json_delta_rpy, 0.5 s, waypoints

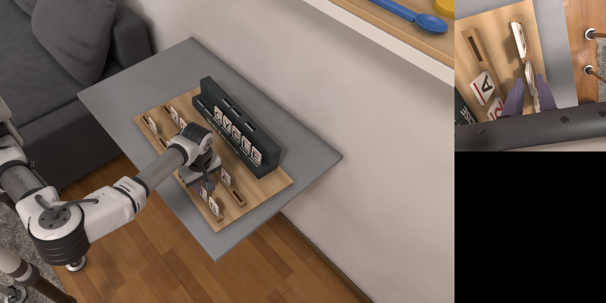R 649 -239 86, 0 0 -100, -100 -4 0, 21. Base. Camera 422 -733 987, 32 50 -81, 84 -54 0

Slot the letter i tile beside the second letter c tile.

{"arm": {"position": {"x": 0.0, "y": 0.3, "z": -6.0}, "rotation": {"roll": -0.4, "pitch": -0.4, "yaw": 0.4}, "grip": 0.00}, "base": {"forward": -0.1, "left": 0.2, "turn_left": 0.0}}
